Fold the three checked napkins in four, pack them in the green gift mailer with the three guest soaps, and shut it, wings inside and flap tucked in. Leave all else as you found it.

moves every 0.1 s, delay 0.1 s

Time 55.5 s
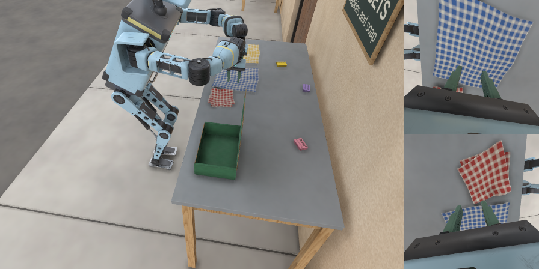C546 R548721573500600500401500516044e501667512 L555720615500600500599500484045e528677687

B500536500
B501535501
B501534501
B500532500
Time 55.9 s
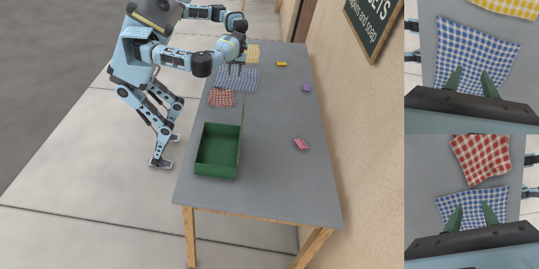C546 R551721589500600500401500516044e504667528 L558720631500600500599500484045e530677703

L500500500 B500530500
B500527500
B500525500
B501522500
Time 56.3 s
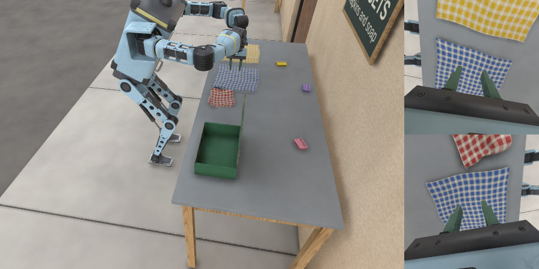C546 R553721603500600500401500516044e506667542 L560720645500600500599500484045e532677716

B501520500
B500517501
B500514501
B500511500
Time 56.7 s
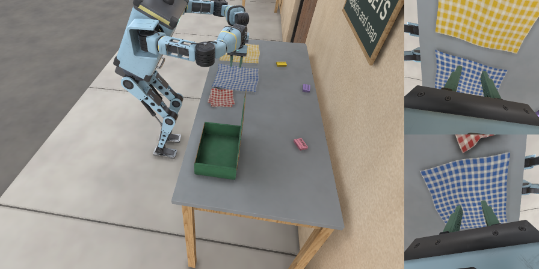C546 R555721612500600500401500516044e508667551 L562720654500600500599500484045e534677725

B500507500
B500504500
hold
hold
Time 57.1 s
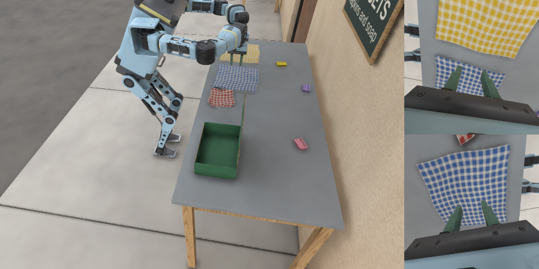C546 R555721615500600500401500516044e508667554 L562720658500600500599500484045e534677729

R500503497 L500503496
R500508493 L500508492
R500514488 L500514486
R500519483 L500519481
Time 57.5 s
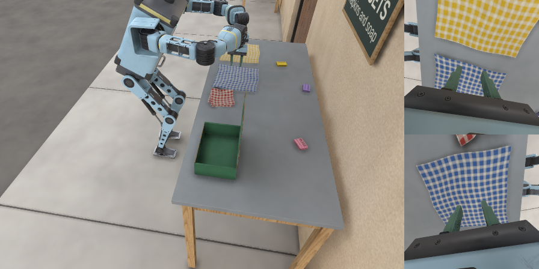C546 R555723614500600500401500516044e508668553 L562722656500600500599500484045e534678727

R499523479 L499522477
R499525478 L499524475
R499524480500501500500 L499523477
R500521483 L500522480
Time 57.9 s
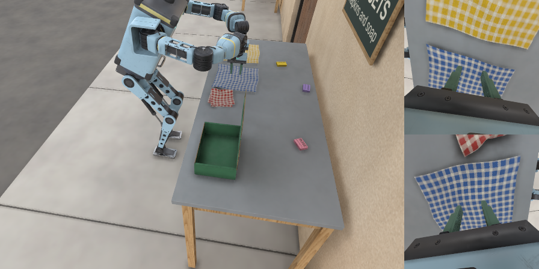C546 R555733605500600500401500516044e504673548 L562731646499600500599501484045e534682718

R500519487 L500519485500501500500
R500517490 L500516488
R500514494e497503497 L500514493
R500511496 L500512497
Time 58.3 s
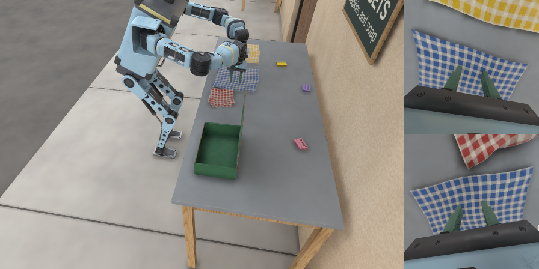C546 R555741599500600500401500516044e502677544 L562740639499600500599501484045e533686711

R500510499 L500510499
R500509500 L499509500
R500506500 L500507500
R500504500 L500504500
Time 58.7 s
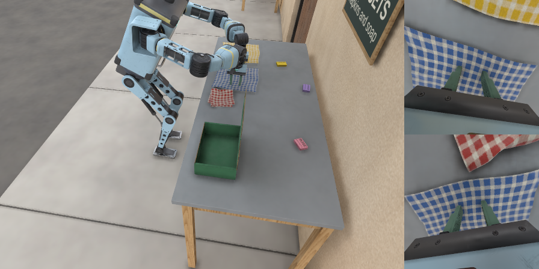C546 R555746598500600500401500516044e501679544 L562744638500600500599500484045e533688709

R500503500 L500503500
L500504500
hold
hold
R500503500500500500494 L500503500500500500493
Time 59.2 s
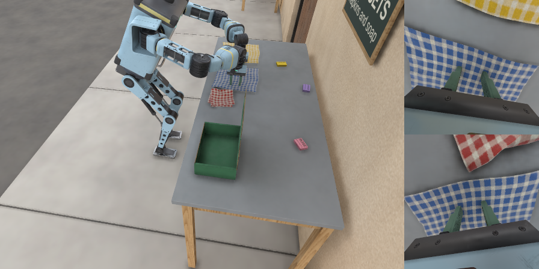C546 R555747598500600500401500516044e501679544 L562745638500600500599500484044e532689709

hold
hold
hold
R500503500500500500494 L501503501500500500495
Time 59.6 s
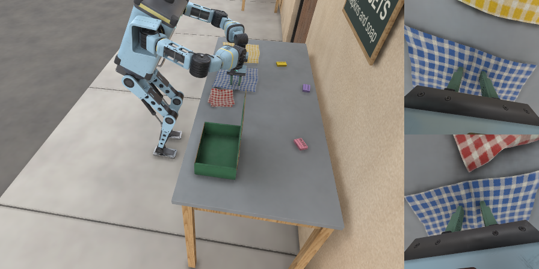C546 R555747598500600500401500516038e501679544 L562745638500600500599500484038e532689709

hold
hold
R501503500500500500495 L500503500500500500494
hold
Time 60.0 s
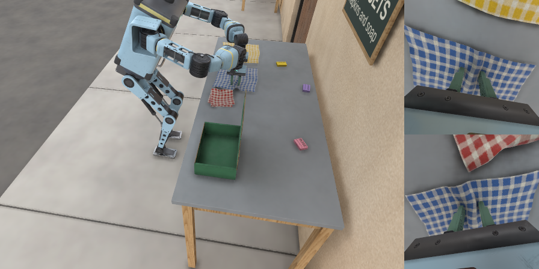C546 R555747598500600500401500516027e501679544 L562745638500600500599500484027e532689710

hold
R500503500501500500494 L501503501501500500494
hold
L501503500500500500500
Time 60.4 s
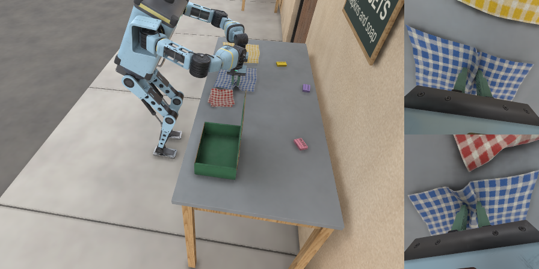C546 R555747598500600500401500516021e501679544 L562745638500600500599500484021e532689710

R500503500500500500494 L500503500500500500495
hold
hold
R500503499500500500495 L501503501500500501494
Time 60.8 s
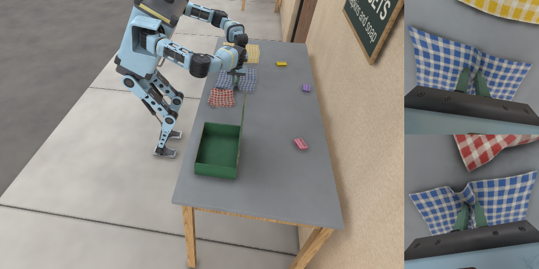C546 R555747598500600500401500516015e501679544 L562745638500600500599500484016e532689709

hold
hold
R500503499500500500497 L500503501500500500497
R500503499500500501497
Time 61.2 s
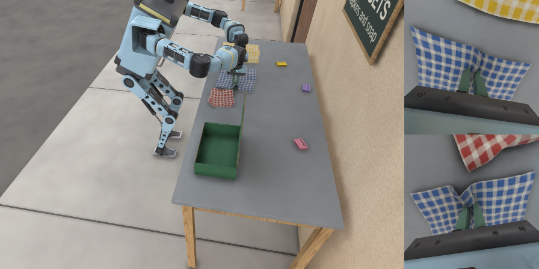C546 R555747598501600500401500516006e501679544 L562745638500600500599500483005e532689709

hold
hold
R500503500500501500495 L500503500501500500495
hold
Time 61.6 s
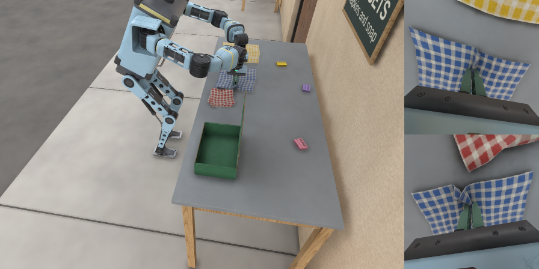C546 R555747598500600500401500516002e501679544 L562745638500600499599500483002e532689710

R500503500500500500500
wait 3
R501500499 L500501501
R502497499 L501497501
R503491500 L503491500
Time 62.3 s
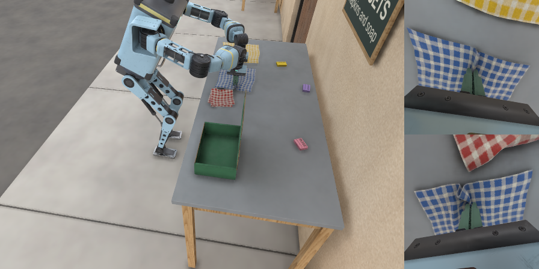C546 R555747598500600500401500517002e501679544 L562745638500600500599500483002e532689709

R503485500 L504485500
R503481500 L503482500e503487500
R504480500 L504480500
R505479499 L505479500
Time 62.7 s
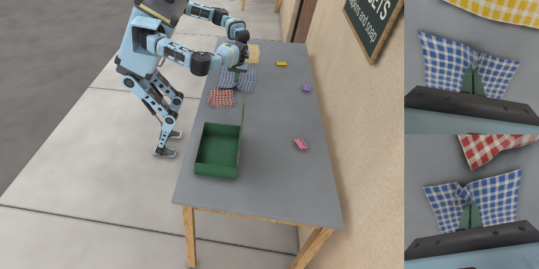C546 R556740598500600500401500517002e502677544 L563738638500600500599500483002e533685709

R504480499 L504480500
R504480500e502487501 L504481500
R504481500 L504481500
R504482499 L504481500
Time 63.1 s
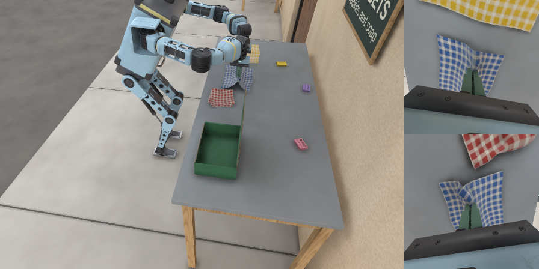C546 R558731598500600500401500517002e502672545 L565729638500600500599500483002e534681709

R504482499 L504482499
R504482499 L504483499
R504482500 L504483500
R504482500 L505481499
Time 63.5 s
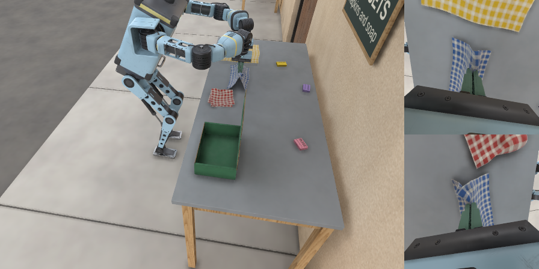C546 R560723598500600500401500517002e503668545 L567721637500600500599500483002e535676707

R504481499 L505480499
R504481498 L505481499
R505483499 L504483500
R504486500 L503487500
